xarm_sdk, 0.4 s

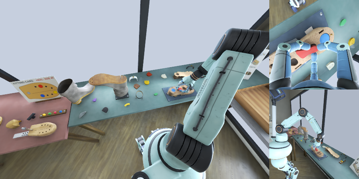R 296 -334 59, 8 43 -90, 92 31 23, 22, tips 0 -20 133, 15 9 133, -17 10 133. Base. Camera 37 183 717, 51 -21 -84, -38 -93 0
arm.set_servo_cartesian([296.1, -333.9, 58.5, 165.7, -21.9, 114.1])
arm.set_gripper_position(132)
arm.move_thumb(0.0, -20.1, 132.8)
arm.move_index(15.5, 9.0, 132.6)
arm.move_middle(-16.6, 9.8, 132.9)
base.move(0.0, 0.0, 0.0)

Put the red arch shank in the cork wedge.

arm.set_servo_cartesian([296.2, -333.4, 51.5, 165.7, -20.8, 114.4])
arm.set_gripper_position(42)
arm.move_thumb(0.0, -17.8, 131.5)
arm.move_index(14.1, 8.1, 132.1)
arm.move_middle(-13.6, 6.9, 131.0)
